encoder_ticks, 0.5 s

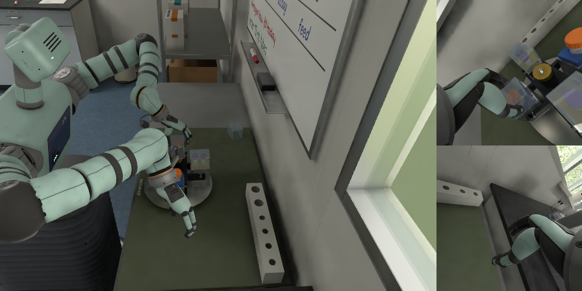R joints 126 82 -104 119 -140 112 -103, 513 -308 199, 0 0 -100, 58 -81 0, 60, tips 12 3 105, 17 75 105, 3 75 105. L joints 115 57 -89 126 93 -95 130, 486 74 152, 0 -1 -100, -100 -3 0, 41, tips 13 -13 104, 18 -66 105, 3 -67 105. Torso joints 156. Base. Camera 548 -781 801, 8 79 -61, 100 -7 4
3482,2981,869,3402,454,3327,881,60,12,3,105,17,75,105,3,75,105,3359,2698,1040,3484,3108,967,3529,41,13,-13,104,18,-66,105,3,-67,105,156,0,0,2048

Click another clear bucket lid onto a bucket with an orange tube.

3486,2985,869,3407,454,3330,881,60,12,3,105,17,75,105,3,75,105,3379,2711,1048,3487,3140,961,3518,26,15,-40,97,17,-48,101,3,-57,103,156,0,0,2048
